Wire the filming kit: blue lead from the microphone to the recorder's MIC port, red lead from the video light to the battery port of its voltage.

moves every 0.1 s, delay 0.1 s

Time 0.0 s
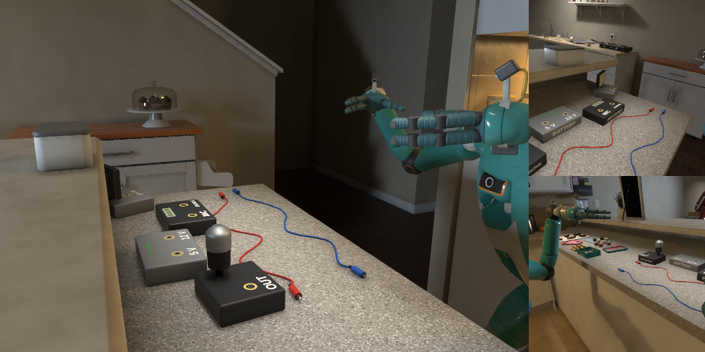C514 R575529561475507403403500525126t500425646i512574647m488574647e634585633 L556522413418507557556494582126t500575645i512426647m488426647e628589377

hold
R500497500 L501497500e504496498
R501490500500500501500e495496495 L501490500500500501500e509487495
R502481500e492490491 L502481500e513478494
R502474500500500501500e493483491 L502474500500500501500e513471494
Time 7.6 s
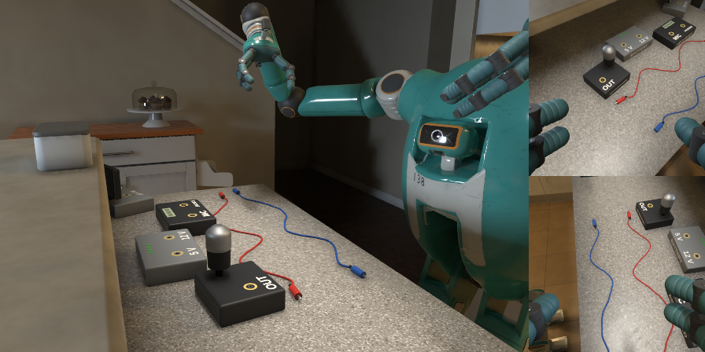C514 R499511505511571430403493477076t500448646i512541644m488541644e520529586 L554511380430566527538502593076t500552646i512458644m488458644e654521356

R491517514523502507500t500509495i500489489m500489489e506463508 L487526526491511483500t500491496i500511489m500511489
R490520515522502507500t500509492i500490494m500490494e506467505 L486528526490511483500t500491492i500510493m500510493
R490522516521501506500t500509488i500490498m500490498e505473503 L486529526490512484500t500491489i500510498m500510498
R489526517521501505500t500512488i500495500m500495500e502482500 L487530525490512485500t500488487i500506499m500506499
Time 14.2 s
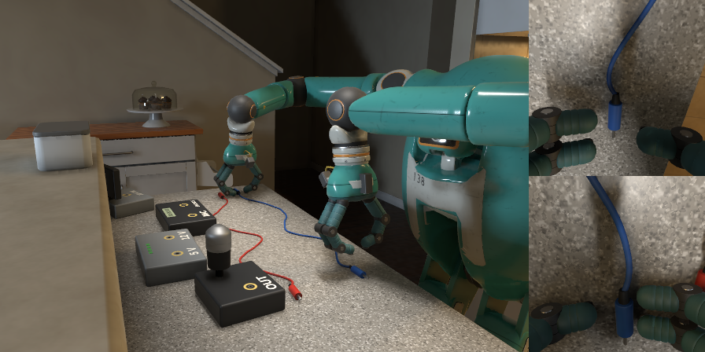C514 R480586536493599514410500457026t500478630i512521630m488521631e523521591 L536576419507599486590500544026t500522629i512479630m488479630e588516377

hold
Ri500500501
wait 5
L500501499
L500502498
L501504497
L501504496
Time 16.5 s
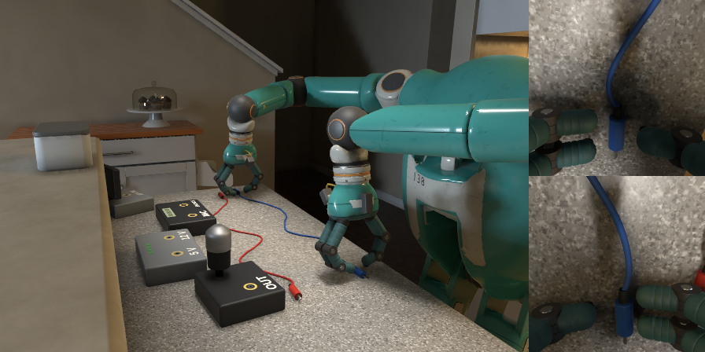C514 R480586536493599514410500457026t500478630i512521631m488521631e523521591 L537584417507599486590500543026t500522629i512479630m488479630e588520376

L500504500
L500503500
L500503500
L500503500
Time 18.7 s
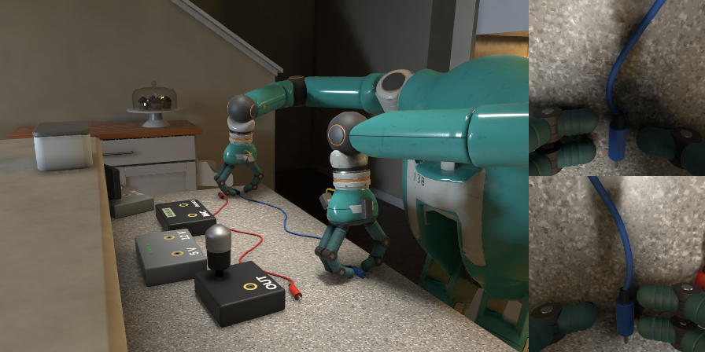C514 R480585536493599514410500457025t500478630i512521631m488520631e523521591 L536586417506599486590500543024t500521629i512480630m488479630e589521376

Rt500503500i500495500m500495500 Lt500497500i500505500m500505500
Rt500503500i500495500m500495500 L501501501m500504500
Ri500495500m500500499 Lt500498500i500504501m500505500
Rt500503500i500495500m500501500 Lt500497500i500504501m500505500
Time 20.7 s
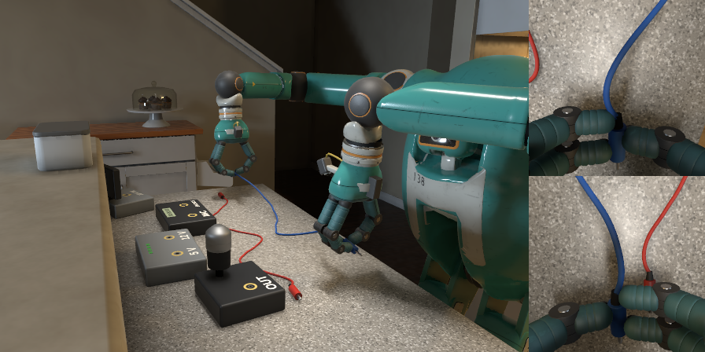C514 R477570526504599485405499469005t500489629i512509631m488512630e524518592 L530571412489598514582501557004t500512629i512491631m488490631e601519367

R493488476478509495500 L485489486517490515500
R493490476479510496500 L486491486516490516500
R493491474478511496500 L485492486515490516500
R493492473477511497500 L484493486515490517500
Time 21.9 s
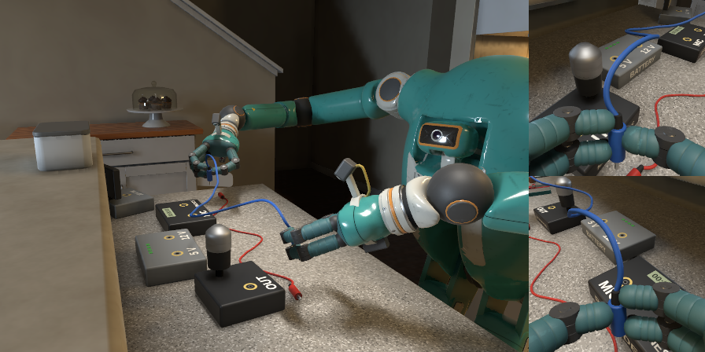C514 R465560487480538410402497521005t500489629i512509632m488512631e529539594 L507562396417538541545504589004t500512629i512491631m488490631e629544360

R489511463481513507500 L476508492506490519500
R491511468486510506500 L477509493504492515500
R493509477 L481509495
R496506487498502501500t500516489i500485490m500486492 L488506498501499502500
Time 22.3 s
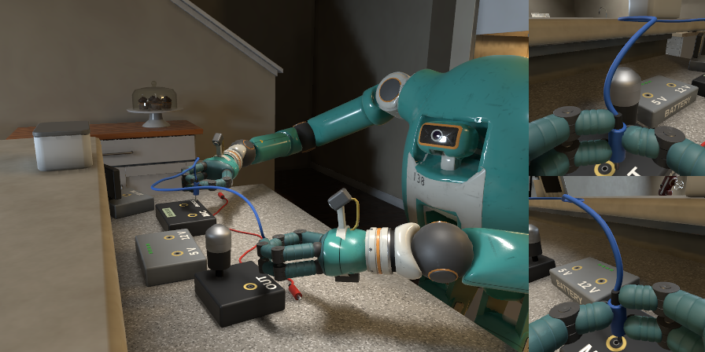C514 R461563471461510409408495539005t500489629i512509632m488512631e529557584 L496564391405510531531505595004t500512629i512491631m488490631e626561369

R498503495t500513491i500487492m500488493 L495502500
hold
hold
hold
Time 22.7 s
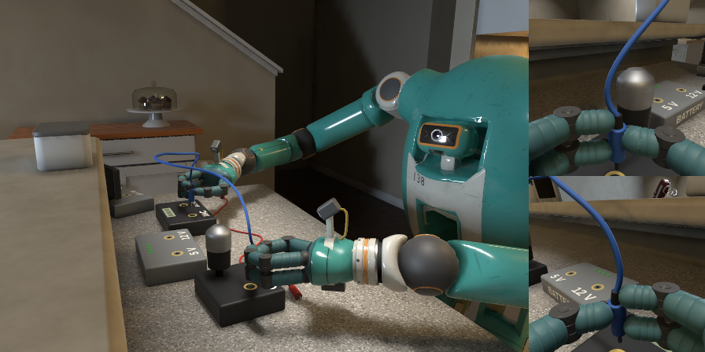C514 R459565467459507409409495541005t500489629i512509632m488512631e528560581 L493566391405508530530505595004t500512629i512491631m488490631e623565372

hold
hold
hold
hold
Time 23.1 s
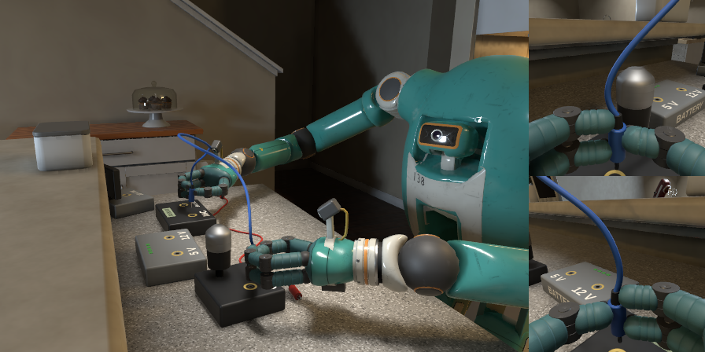C514 R459565467459508409409495541005t500489629i512509632m488512631e528560581 L493566391405508530530505595004t500512629i512491631m488490631e623565372

hold
hold
hold
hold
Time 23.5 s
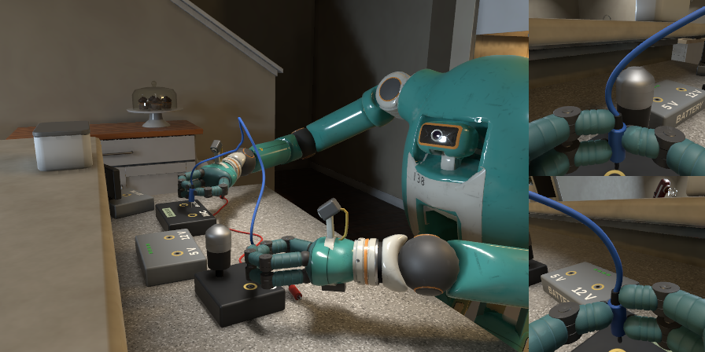C514 R459565467459508409409495541005t500489629i512509632m488512631e528560581 L493566391405508530530505595004t500512629i512491631m488490631e623565372

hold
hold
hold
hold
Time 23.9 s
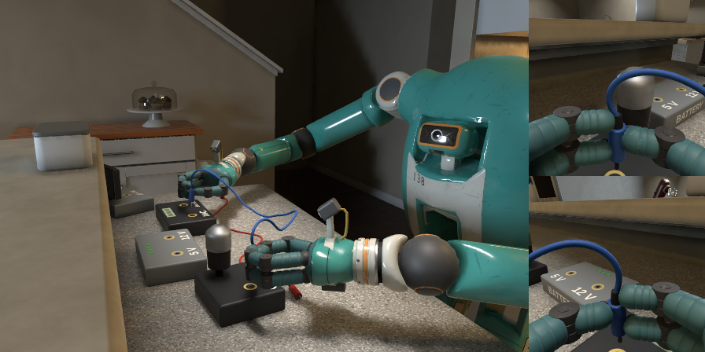C514 R459565467459508409409495541005t500489629i512509632m488512631e528560581 L493566391405508530530505595004t500512629i512491631m488490631e623565372

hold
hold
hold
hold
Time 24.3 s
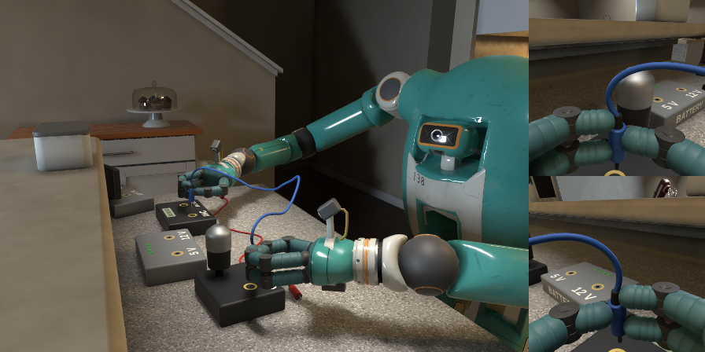C514 R459565467459508409409495541005t500489629i512509632m488512631e528560581 L493566391405508530530505595004t500512629i512491631m488490631e623565372

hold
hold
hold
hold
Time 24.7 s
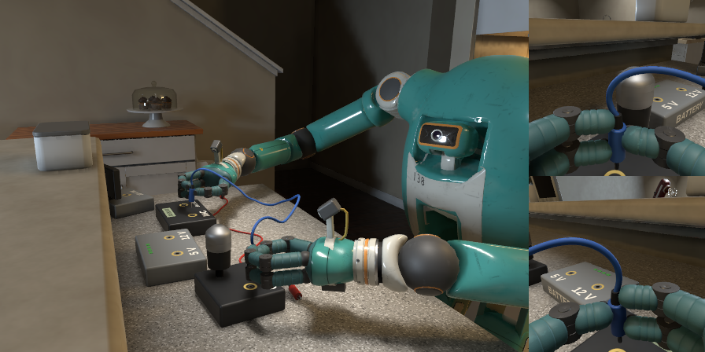C514 R459565467459508409409495541005t500489629i512509632m488512631e528560581 L493566391405508530530505595004t500512629i512491631m488490631e623565372

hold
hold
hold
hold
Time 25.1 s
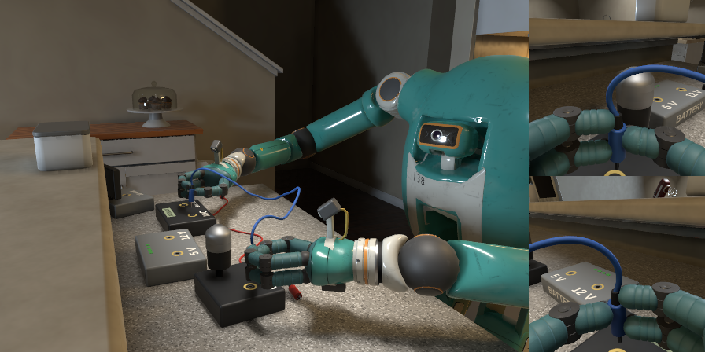C514 R459565467459508409409495541005t500489629i512509632m488512631e528560581 L493566391405508530530505595004t500512629i512491631m488490631e623565372

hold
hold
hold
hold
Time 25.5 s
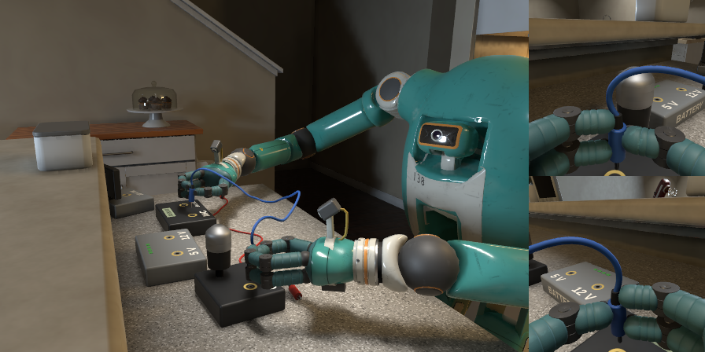C514 R459565467459508409409495541005t500489629i512509632m488512631e528560581 L493566391405508530530505595004t500512629i512491631m488490631e623565372

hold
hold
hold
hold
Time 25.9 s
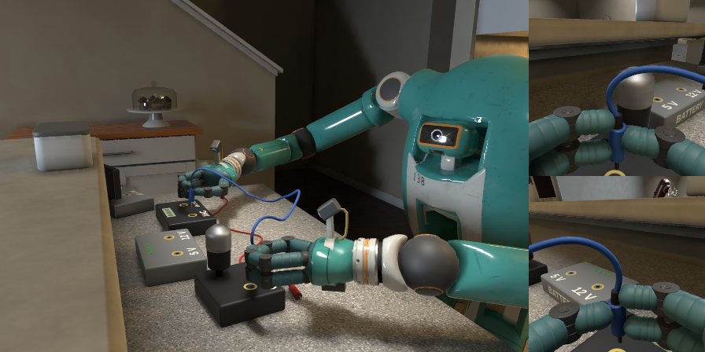C514 R459565467459508409409495541005t500489629i512509632m488512631e528560581 L493566391405508530530505595004t500512629i512491631m488490631e623565372

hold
R501502498503499497500
R500505497505499494500
R500505497506500493500t500514490i500486491
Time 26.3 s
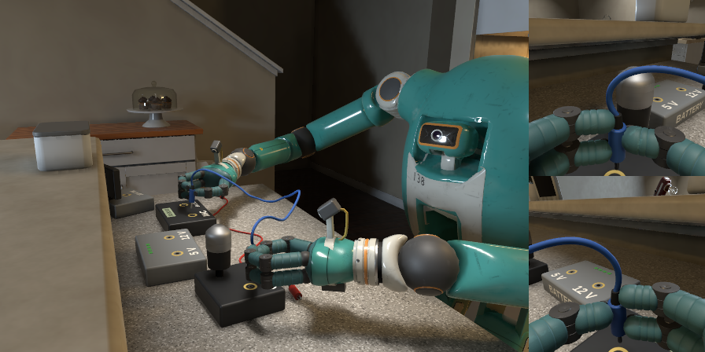C514 R460566467460510409408496540005t500489629i512509632m488512631e527557581 L493566391405508530530504595004t500512629i512491631m488490631e623565372

R500507499506500493500t500514491i500487492
R499506501i500486491
R499507501501500498500i500487492
R500507501
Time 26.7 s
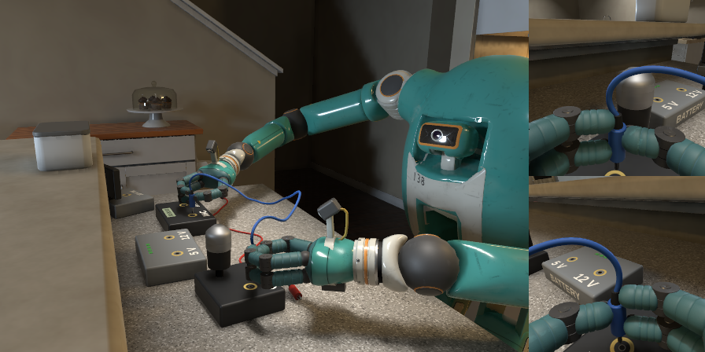C514 R459568467461519410408501540005t500489630i512509632m488512631e522546582 L493566391405508530530505595004t500512629i512491631m488490631e623565372

R500505500
R500504500
Ri500486491
Rt500516489i500485490m500486492
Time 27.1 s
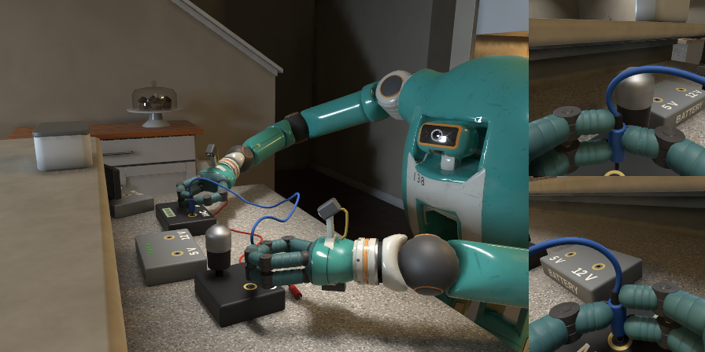C514 R459570467461520410408502540005t500489630i512509632m488512631e523548582 L493566391405508530530505595004t500512629i512491631m488490631e623565372

Rt500518487i500483489m500485491
Rm500484490
hold
hold
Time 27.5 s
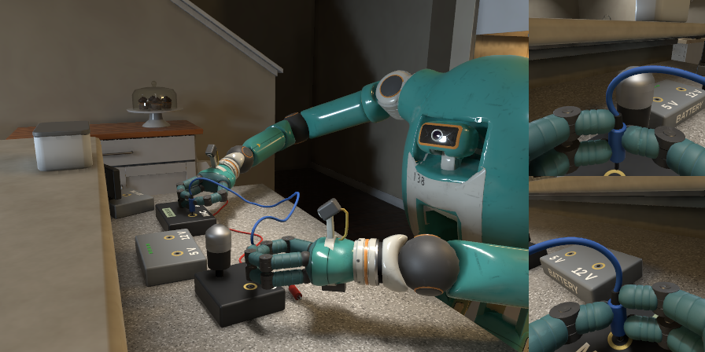C514 R459570467461520410408502540004t500489630i512509632m488512631e523548582 L493566391405508530530505595004t500512629i512491631m488490631e623565372

hold
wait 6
R500506500
R500510500
R501514500
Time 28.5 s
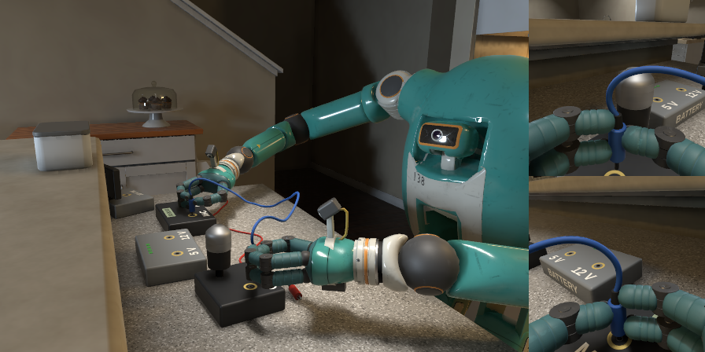C514 R459571467461520410408502540004t500489630i512509632m488512631e523549581 L493565391405508530530505595004t500512629i512491631m488490631e623565372

R501515501
R501518501
R501519501
R501517501
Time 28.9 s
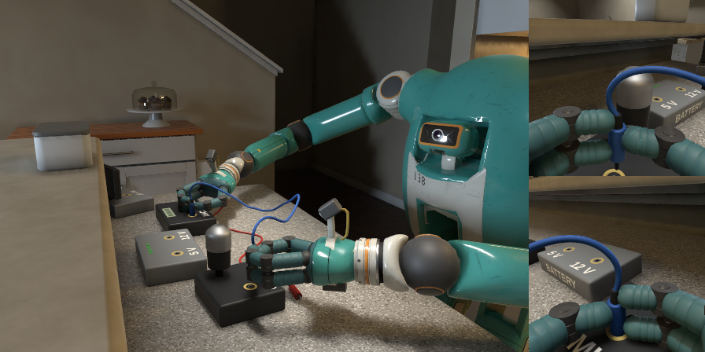C514 R459573467460518410409501540004t500489630i512508632m488512630e525554580 L493566391405508530530505595004t500512629i512491631m488490631e623565372

hold
hold
hold
hold
R501511500
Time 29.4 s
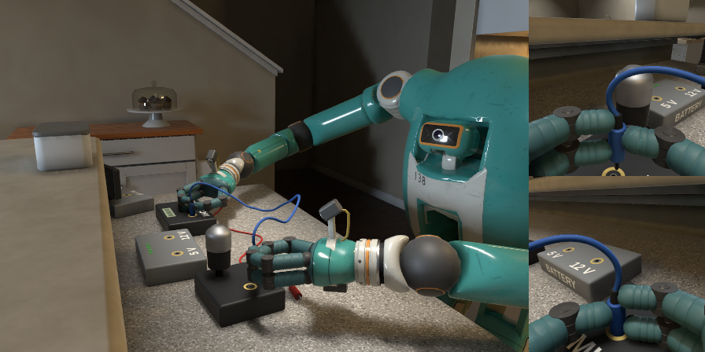C514 R459573467460518410409501540004t500489630i512508632m488512630e525554580 L494566391405508530530504595004t500511629i512491631m488490631e623565372

R501505500
R501501500
R501499500
R501500500
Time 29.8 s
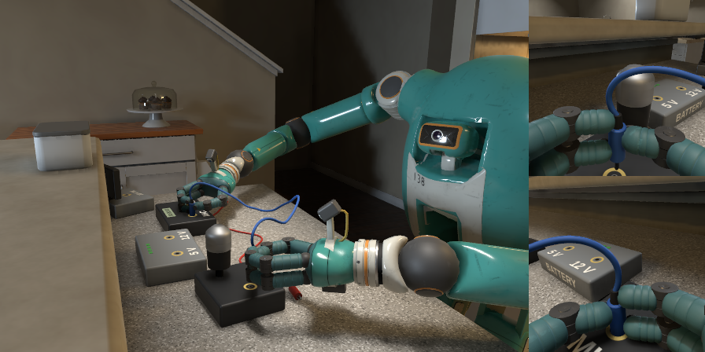C514 R459573467461520410408502540004t500489630i512508632m488512631e524551581 L493566391405508530530504595004t500511629i512491631m488490631e623565372

R501502500
hold
hold
hold
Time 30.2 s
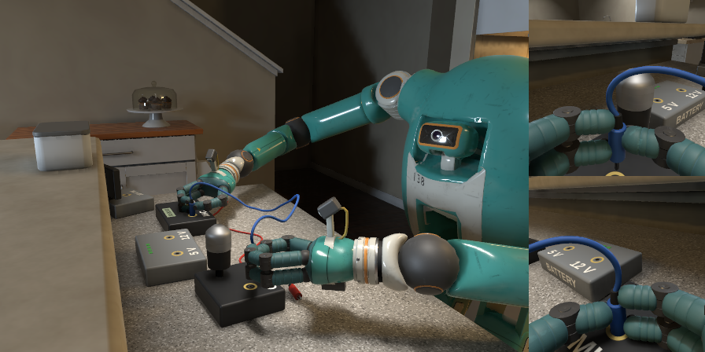C514 R459573467461520410408501540004t500489630i512508632m488512631e524551581 L493565391405508530530505595004t500511629i512491631m488490631e623565372

hold
L498506500499500496500
L497509499498500493500
L497508499499499495500
L499508499
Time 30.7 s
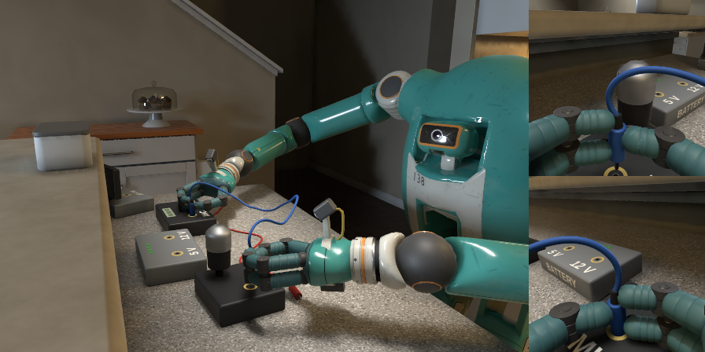C514 R459573467461520410408501540004t500489630i512508632m488512631e524551581 L492567391405513530531505595004t500511629i512491631m488490631e622561370

L500508500
L501507500
hold
L500503500
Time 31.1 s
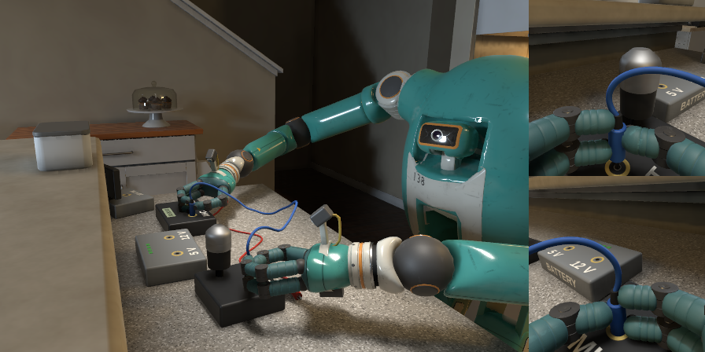C514 R459573467461520410408501540004t500489630i512508632m488512631e524552581 L492570391405515529530504595004t500512629i512491631m488490631e622562370

hold
hold
hold
L501506500
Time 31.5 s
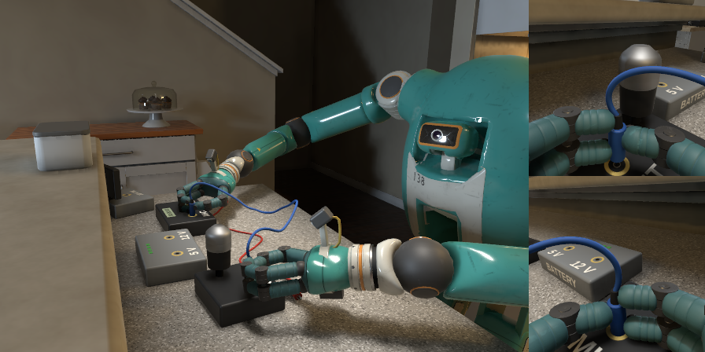C514 R459573467461520410408501540004t500489630i512508632m488512631e524552581 L492570391405515529530504595004t500512629i512491631m488490631e622562370

L501510500
L500512500
L501515500
L501517500
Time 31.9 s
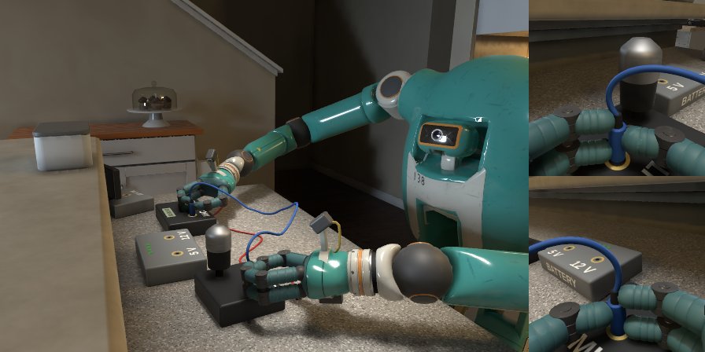C514 R459573467461520410408501540004t500489630i512508632m488512631e524552581 L492573391405514529530504595004t500511629i512491631m488490631e622565373

L501517500
L501518500
hold
hold
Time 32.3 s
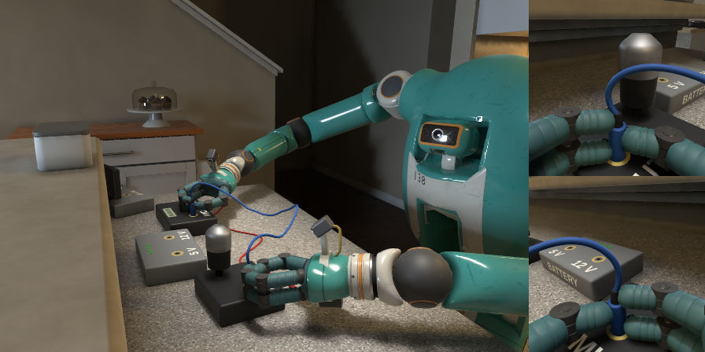C514 R460573467461520410408501540004t500489630i512508632m488512631e524552581 L492573391405513529529505595004t500511629i512491631m488490631e622566374

hold
hold
L501512499
L501506499
L501503500
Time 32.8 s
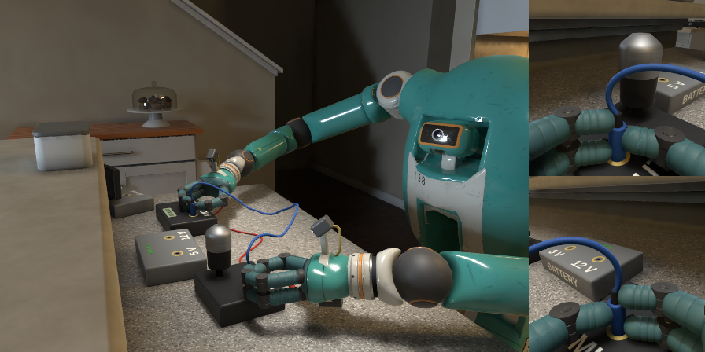C514 R460573467461519410408502540004t500489630i512508632m488512631e524552581 L492573391405513529530505595004t500511629i512491631m488490631e622566373

L501500500
L501502500t500482487i500515491m500517490
L500504500
hold
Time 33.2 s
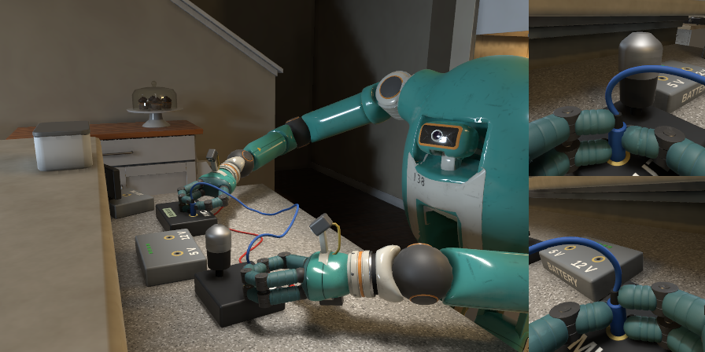C514 R460573467461520410408502540004t500489630i512508632m488512631e524551581 L492573391405515529530505595004t500511629i512491631m488490631e622564372

hold
L499501500
L499501500500500500500
hold
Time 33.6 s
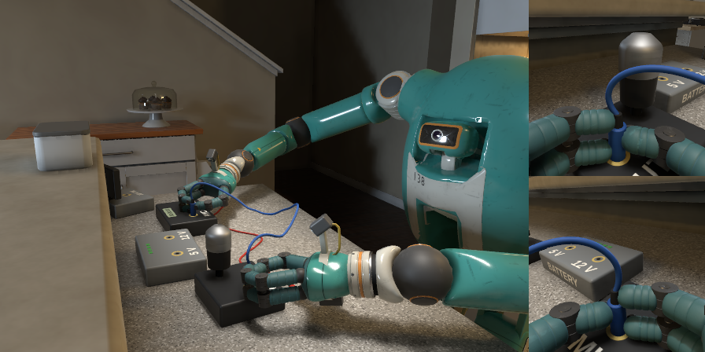C514 R460573467461520410408502540004t500489630i512508632m488512631e524551581 L492573391405515529530504595004t500511629i512491631m488490631e622564372

hold
R499503500500501500500i500483489
R499502500t500514490i500488492m500488493 L500502500t500488495i500508498m500510497
Rt500502496i500500496m500498497 L500503499t500511511i500487511m500487511
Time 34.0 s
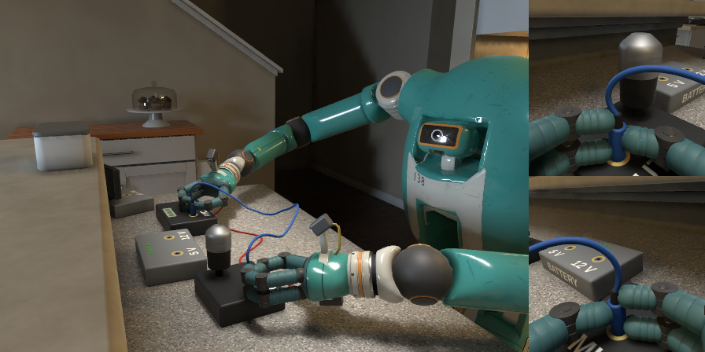C514 R460573467461519410409501540004t500489630i512508632m488512631e524551581 L492573391405515529530505595004t500511629i512491631m488490631e622564372

Rt500491500i500510498m500507499 L500504500t500534516i500465515m500464515
R499502499t500488502i500513499m500509500 Lt500538513i500459513m500463512
Rt500487503i500513500m500510501 Lt500531506i500468506m500468505
Rt500494500i500507501m500508501 Lt500514501i500485501m500473501
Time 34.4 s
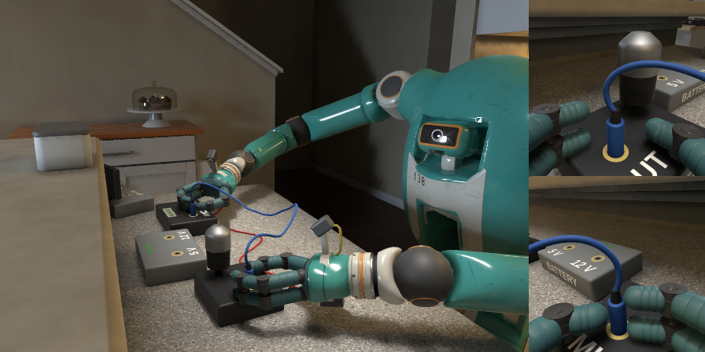C514 R459573467460520410409502541015t500483629i512515630m488515629e523551581 L492573391405514529530505595054t500537644i512464646m488467645e622565372

Rt500499499i500502501m500506501 Lt500504500m500478500
L500502499t500501500m500483499
Ri500499500
Lt500501500m500505500
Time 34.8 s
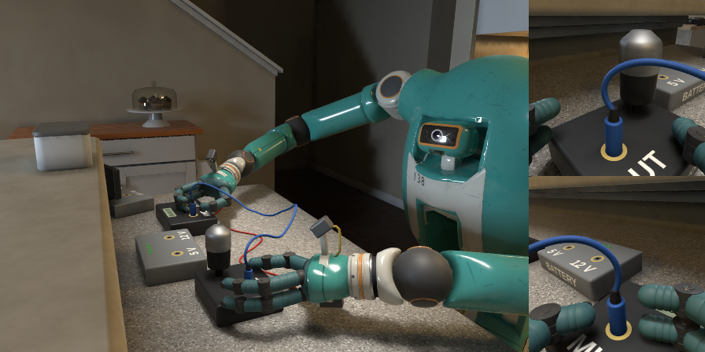C514 R459573467460520410409501541028t500477630i512522631m488522630e523550581 L492574391405515529530505595089t500551646i512450647m488440646e622565372

Lm500511501
Rm500501501 L500500500m500511501
R500500500m500500501
R500500501m500499500 L501500500m500505500
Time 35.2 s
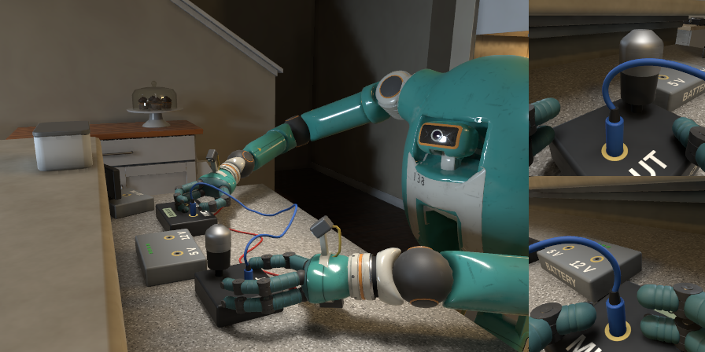C514 R459573467460520410409501541028t500477630i512521631m488523631e523550581 L492573391405514529530505595087t500551646i512450647m488445646e622565372

R503499507 L508499499m500505500
R507497516500499500500m500498500 L517498497500501499500
R510494529505495499500m500498500 L525494495498505494500m500501500
R512492540512490499500 L529492495495509488500
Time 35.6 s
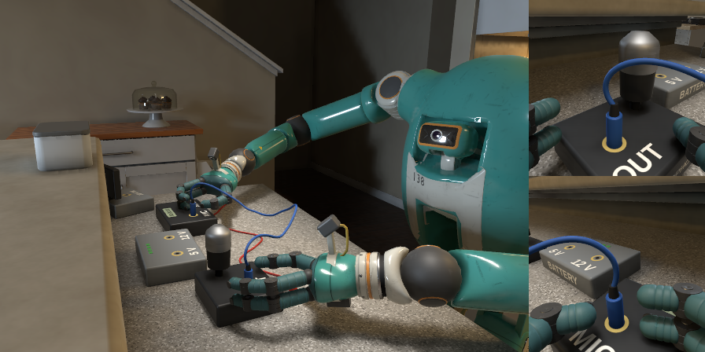C514 R460572470461520410409501541027t500477630i512521631m488523631e525550584 L495573390406515529530505595085t500552646i512450647m488450646e626564370

R512489542518486499500 L526491497491513484500m500499500
R510491539522484499500 L522494500490515481500
R506492536524484499500 L516493502489515481500
R505493534525484500500 L513494503487515481500
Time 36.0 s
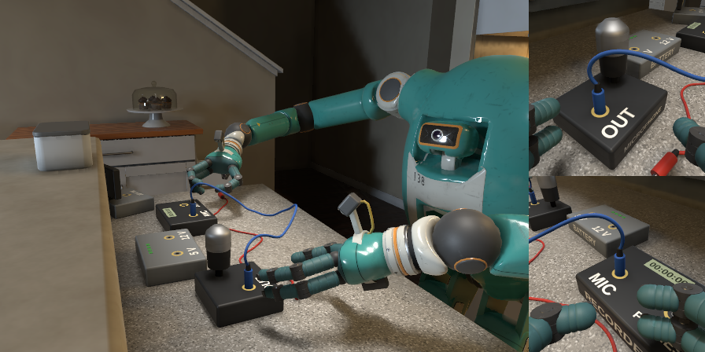C514 R466569487477542412403495523027t500477630i512521631m488521631e529539595 L507570389418539541547507588085t500552646i512450647m488450646e630550362

R505494531525484501500 L511494505486515482500
R503496530526486501500 L509495506486515482500
R502497528527488501500 L507496507485515482500
R502498526527489502500 L506497508484514483500
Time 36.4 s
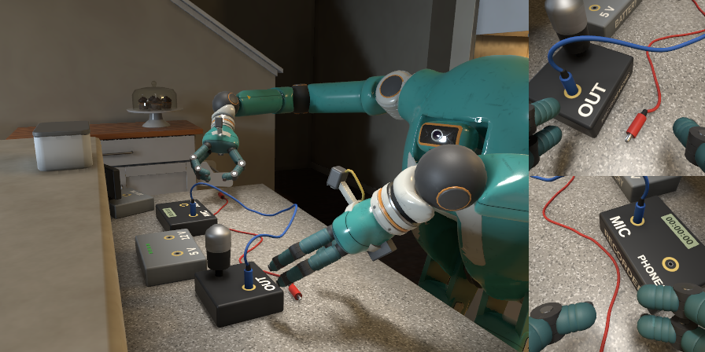C514 R468566502494572431400491498027t500477630i512521631m488521631e526526594 L513568391442567546567508573085t500552646i512450647m488450646e621536360

R502501523526490503500 L505497509484514483500
R502503521526491502500 L504498510483514483500
R502504519525492502500 L503499511482514484500
R501506518524493503500 L502501511482513485500
